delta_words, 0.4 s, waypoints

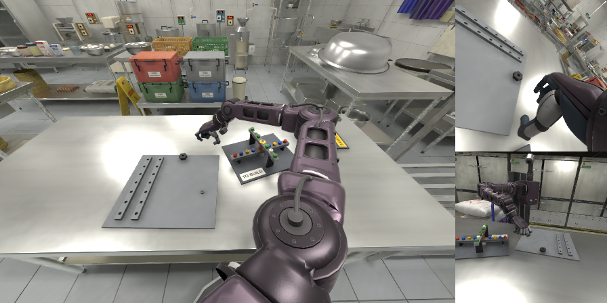R -86 437 503, -3 100 -1, -95 -3 30, 33, tips 13 8 92, 13 70 92, 5 37 62, -9 34 55, -18 33 50. Base. Head -52 44. Camera 535, 0 70 72, 100 0 0

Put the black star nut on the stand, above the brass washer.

R left 122 down 49 near 8 tipaway 1 cw 2 open 1t500500500i500501501m500500499r500499499l500500499 B500500500
